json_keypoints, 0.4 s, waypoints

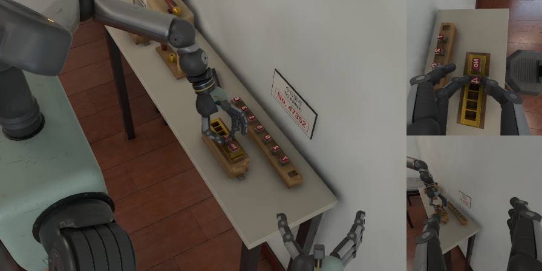R 492 -275 1142, 63 77 -7, 77 -61 20, 126, tips 0 -75 145, 23 74 147, 0 74 147, -23 74 147. L 528 158 924, 17 -51 -84, -99 -7 -15, 17, tips 0 20 145, 23 -42 147, 0 -15 147, -23 -42 147. Base. Camera 82 -603 1989, 28 57 -77, 89 -45 -1
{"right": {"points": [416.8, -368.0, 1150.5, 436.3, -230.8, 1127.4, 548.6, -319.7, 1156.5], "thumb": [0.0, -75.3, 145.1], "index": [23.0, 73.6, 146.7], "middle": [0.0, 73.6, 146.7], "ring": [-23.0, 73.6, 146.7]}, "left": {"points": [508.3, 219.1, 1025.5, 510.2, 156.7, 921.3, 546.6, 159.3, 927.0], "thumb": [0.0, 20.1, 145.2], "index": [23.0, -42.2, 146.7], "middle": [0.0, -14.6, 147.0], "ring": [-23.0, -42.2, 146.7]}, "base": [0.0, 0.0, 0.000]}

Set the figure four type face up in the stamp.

{"right": {"points": [417.2, -368.5, 1150.1, 436.8, -231.3, 1127.0, 549.0, -320.2, 1156.2]}, "left": {"points": [525.9, 193.8, 1029.9, 520.8, 150.9, 917.4, 544.1, 151.7, 918.4], "thumb": [0.0, 19.0, 144.7], "index": [23.0, -42.6, 146.7], "middle": [0.0, -10.3, 145.6], "ring": [-23.0, -42.6, 146.7]}, "base": [-0.1, 0.0, 0.000]}
